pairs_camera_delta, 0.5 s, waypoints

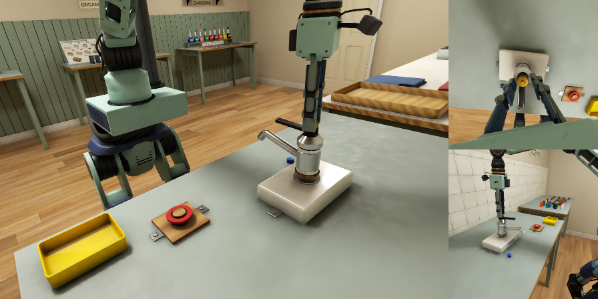R 180 -67 534, 6 90 44, -46 42 -78, 39. Base. Camera 374, -6 -90 -44

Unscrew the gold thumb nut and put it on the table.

position x=+1 y=-1 z=+1 rotation rx=+0.0 ry=+0.3 rz=+0.0 | base forward=+0 left=+0 turn_left=+0.0
